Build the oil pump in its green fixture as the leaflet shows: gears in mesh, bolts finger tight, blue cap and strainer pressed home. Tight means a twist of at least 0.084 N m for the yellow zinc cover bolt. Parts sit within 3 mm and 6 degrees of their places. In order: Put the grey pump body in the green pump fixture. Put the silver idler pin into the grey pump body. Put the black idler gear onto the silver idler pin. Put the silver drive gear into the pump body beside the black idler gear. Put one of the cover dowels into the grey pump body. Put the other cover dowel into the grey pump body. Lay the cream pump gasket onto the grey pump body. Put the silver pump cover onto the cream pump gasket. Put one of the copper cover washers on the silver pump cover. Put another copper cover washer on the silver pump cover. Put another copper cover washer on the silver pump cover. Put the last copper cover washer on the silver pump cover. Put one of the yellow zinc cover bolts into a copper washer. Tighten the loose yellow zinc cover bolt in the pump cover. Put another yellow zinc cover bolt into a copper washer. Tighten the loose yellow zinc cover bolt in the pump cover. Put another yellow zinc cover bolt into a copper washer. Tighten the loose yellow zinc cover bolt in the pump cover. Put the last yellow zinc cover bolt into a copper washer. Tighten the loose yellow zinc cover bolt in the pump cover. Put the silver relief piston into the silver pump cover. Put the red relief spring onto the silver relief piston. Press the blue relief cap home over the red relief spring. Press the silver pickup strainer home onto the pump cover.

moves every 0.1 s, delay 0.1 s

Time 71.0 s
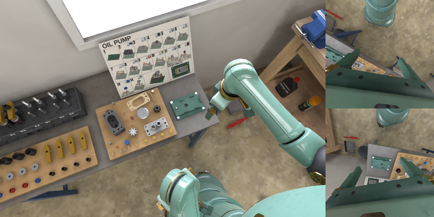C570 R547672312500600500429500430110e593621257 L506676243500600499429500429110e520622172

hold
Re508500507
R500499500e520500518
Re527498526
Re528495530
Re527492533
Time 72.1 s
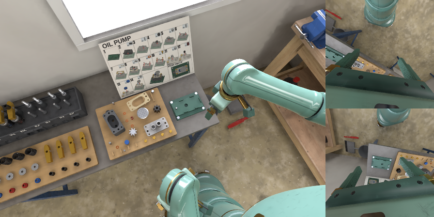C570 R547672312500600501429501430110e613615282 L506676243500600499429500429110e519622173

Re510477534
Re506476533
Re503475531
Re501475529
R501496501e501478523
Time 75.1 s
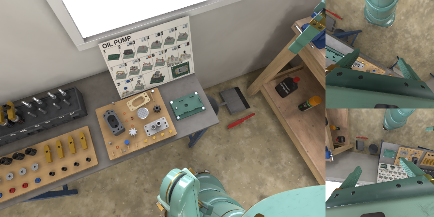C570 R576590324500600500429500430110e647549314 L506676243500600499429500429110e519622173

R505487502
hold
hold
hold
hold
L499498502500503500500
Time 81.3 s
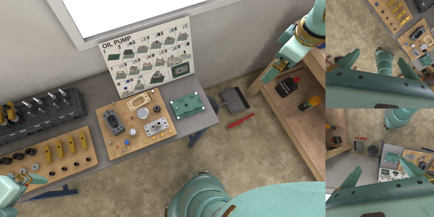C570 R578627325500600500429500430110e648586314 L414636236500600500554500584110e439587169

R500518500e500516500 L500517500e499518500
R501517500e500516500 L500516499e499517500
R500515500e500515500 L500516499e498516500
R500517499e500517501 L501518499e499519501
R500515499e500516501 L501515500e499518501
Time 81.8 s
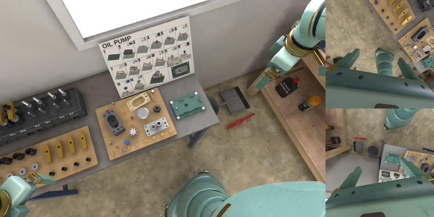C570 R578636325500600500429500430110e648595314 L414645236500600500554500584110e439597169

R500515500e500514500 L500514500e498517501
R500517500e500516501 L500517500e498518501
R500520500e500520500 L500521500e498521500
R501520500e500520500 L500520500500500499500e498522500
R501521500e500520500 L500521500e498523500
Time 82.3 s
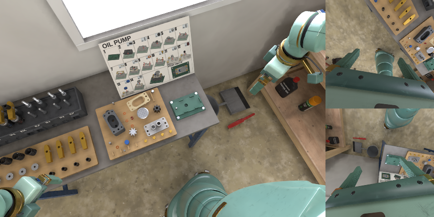C570 R578646325500600500429500430110e648604314 L414655236500600500554500584110e438607168

R500522499e500521501 L500522500e498524500
R500520499e500520501 L500520499e498522500
R500519500e500518501 L501519499e498520499
R500517500e500516501 L501517500e498518500
R501517499e500516501 L500517500e498519500
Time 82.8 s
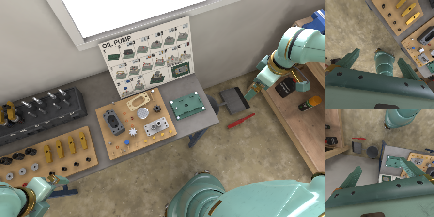C570 R578657325500600500429500430110e649615315 L414666236501600500554500584110e437619168

R501519499e500517501 L500518500e497520500
R500521500e500519501 L500521500e497522500
R500521500e500519501 L500521500e497523499
R500521500e500519501 L500521499e497523499
R500520500e500518501 L501521499e497522499
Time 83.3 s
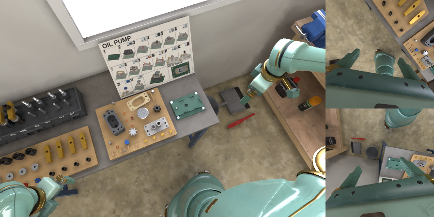C570 R578669325500600500429500430110e649627315 L414678236500600500554500584110e435633168

R500520499e500518500 L501521499e497522500
R501521499e501517500 L500520500e497522500
R501521500e500518500 L500520500e496523500
R500518500e500518501 L500518500e496522500
R500515500e500516501 L500515500e496520500
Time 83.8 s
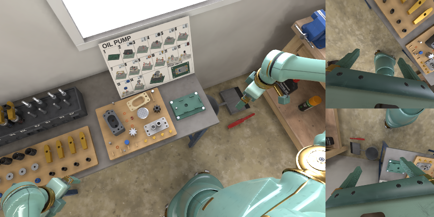C570 R578679325500600500429500430110e649634315 L414688236500600500554500584110e434643167

R501512499e500511500 L501511499e497515499
R501509499e500507500 L501508499e498510499
R500505499 L501505499e499506500
hold
R500500500
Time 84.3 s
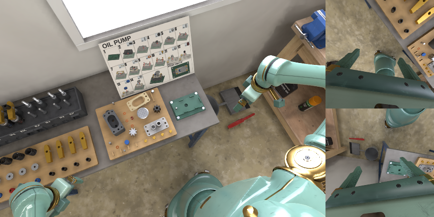C570 R578685325500600500429500430110e649640315 L414694236500600500554500584110e432650167

L500500500
hold
hold
B501499496
B505497484
B510493469
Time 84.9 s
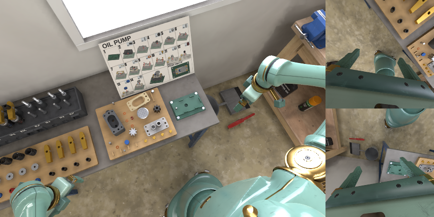C570 R579685325500600500428500430110e650640315 L414694238501600500555500583110e432650168

B515490454
B519488443
B521486435
B522485432
B521485435
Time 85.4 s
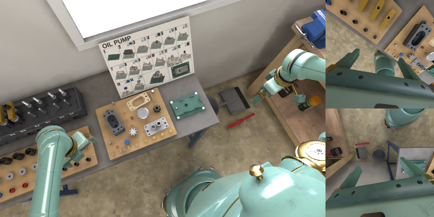C570 R601685331500600500416500446110e667640308 L422694278501600500571500571110e427650202

B519487441
B515490452
B510493468
B505496484
R500499498
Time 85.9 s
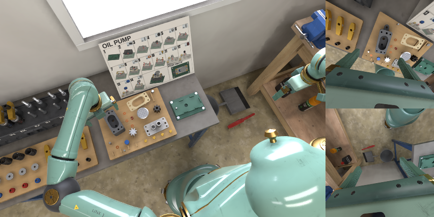C570 R622685333500600500408500462110e684640297 L437694312500600499582500557110e428650240

hold
hold
hold
L502507502500500500467
L503516504500501500460
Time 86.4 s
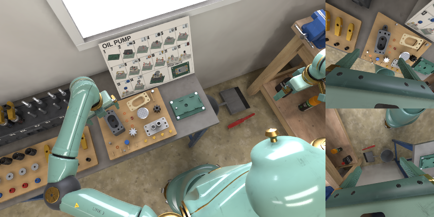C570 R622685332500600500408500462110e685640296 L437694312500600500582500557110e428650241

L503531504500501500466
L502543504
L501545503
L501539501501500500500
L501528500
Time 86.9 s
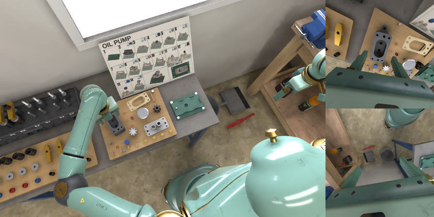C570 R622685332500600500408500462110e684640296 L438715314501600499582500557068e430661243

L500517500
L500507500
hold
hold
L500500499
L500501499
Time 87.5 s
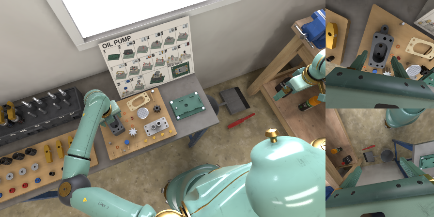C570 R622685332500600500408500462110e684640296 L438720314501600500582500557068e431663242

L500506500
L500512500500501500500
L500517499
L500517499
L500514499
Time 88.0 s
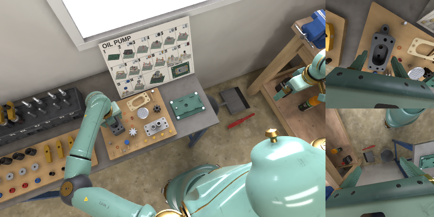C570 R622685332500600500408500462110e684640296 L438726314501600500583500556068e432666242

L500508500
L500504500
hold
hold
L500499499500500500477
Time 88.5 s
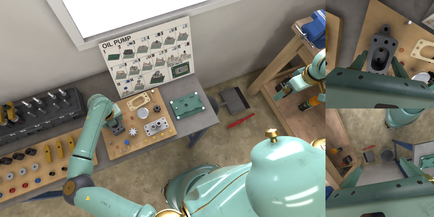C570 R622685332500600500408500462110e684640296 L438729314501600500583500556068e432668243

hold
hold
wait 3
L501492500
L503483501500499500500
L514469504501494500500
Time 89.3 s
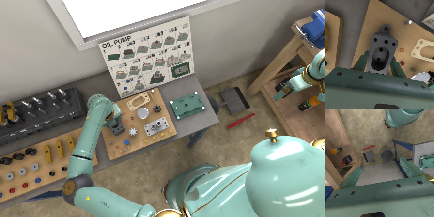C570 R622685332500600500408500462110e684640296 L438729314501600499583500556058e432667242

L527460508501489500500
L540456512501484500500
L546464514501481500500
L551473516501479500500
L553480515500478500500
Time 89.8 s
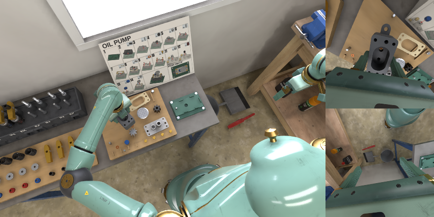C570 R622685332500600500408500462110e684640296 L453714318501600500568500574058e433660249

L554483515500478500500
L555486515501478500500
L554490515501478500500
L554493514500478500500
L553495514500478500500
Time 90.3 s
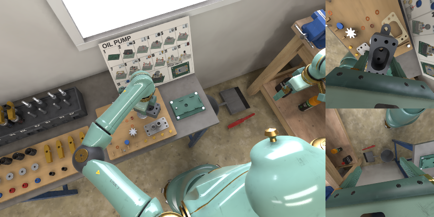C570 R622685333500600500408500462110e684640296 L481708327501600500531500595058e443655266

L553496514501478500500
L553499514501478500500
L553502514500478500500
L551507514500479500500
L548512513501480500500
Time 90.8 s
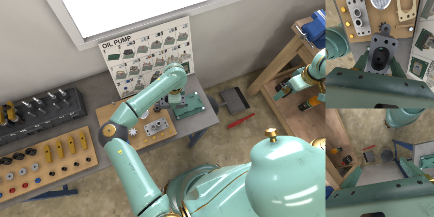C570 R622685333500600500408500462110e684640296 L510711336501600499489501599058e461652283

L540517510501484500500
L529518507500488500500
L516514503500493500500
L506509501501497500500
hold
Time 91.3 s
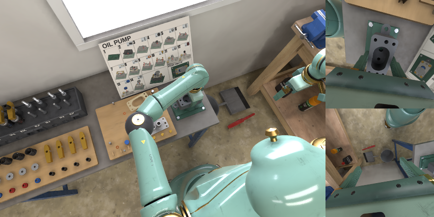C570 R622685333500600500408500462110e684640296 L529721341500600499463501593058e478657290

L500497499
hold
L500495499
hold
hold
L500494499
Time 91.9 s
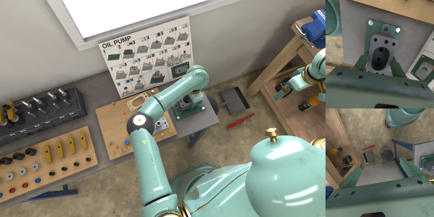C570 R622685333500600500408500462110e684640296 L529723342501600500462500593058e479658290

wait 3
L501495498
L502497498500500499500
L502498498
L500499498
L500500498
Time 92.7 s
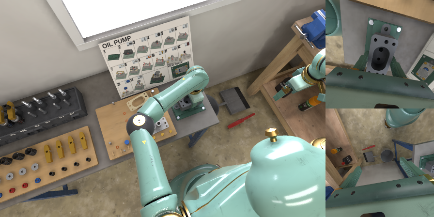C570 R622685333500600500408500462110e684640296 L529724341502600500462501593058e479659290

L500501499
L501500499
L500500499
L500500499
L500500499
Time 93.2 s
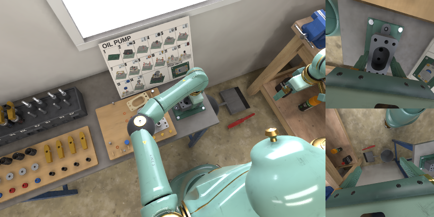C570 R622685333500600500408500462110e684640296 L529727341502600500462501593058e479660290

L500500499
L500500499
L500499499
hold
hold
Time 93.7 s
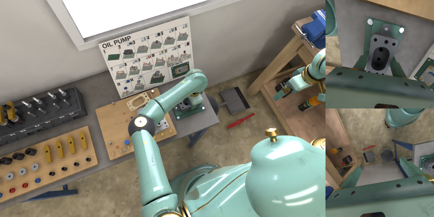C570 R622685333500600500408500462110e684640296 L529729341502600500462501593058e480662289

L500500499500500500515
L500500499500500500508
hold
hold
hold
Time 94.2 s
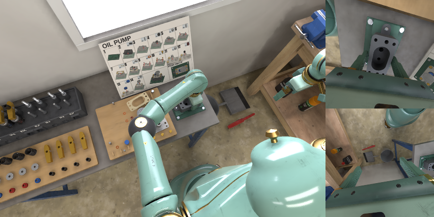C570 R622685332500600500408500462110e684640296 L529729341502600500462501593066e480662289

hold
L500499499
hold
hold
L500492499
L499482499
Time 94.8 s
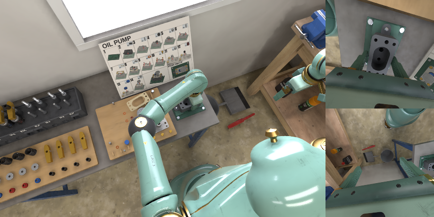C570 R622685332500600500408500462110e684640296 L529728341502600500462501593066e479661289

L494471496
L486466492500500500495
L471475485
L457488478499500500489
L450497474
